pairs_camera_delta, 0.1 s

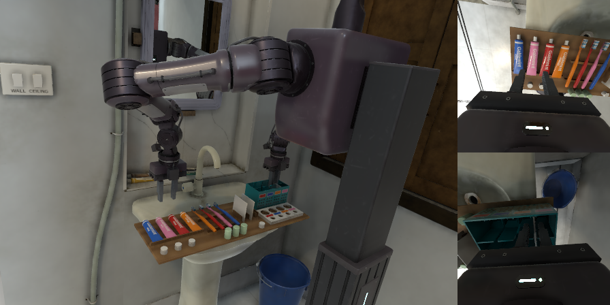R 197 136 1359, -11 94 32, 82 -10 56, 19. L -206 146 1021, -11 94 31, 81 -10 58, 36. Base. Camera 623, 11 -94 -31

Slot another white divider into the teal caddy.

R: position x=+0 y=+0 z=+0 grip=+1 | L: position x=+0 y=+0 z=+0 | base forward=+0 left=+0 turn_left=+0.0
